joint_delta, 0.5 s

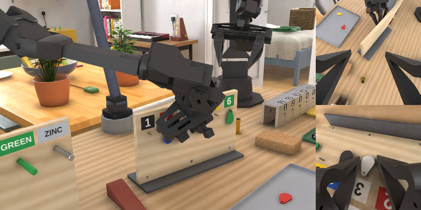R joints 43 40 63 40 90 -143, 336 -40 100, -56 35 -75, -10 -93 -35, 33. L joints 45 -16 118 21 41 154, 303 157 216, 26 -60 -76, -88 -47 7, 66. Camera 847 -529 402, -74 60 -32, 64 77 -3

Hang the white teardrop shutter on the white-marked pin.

R498509482498511500498
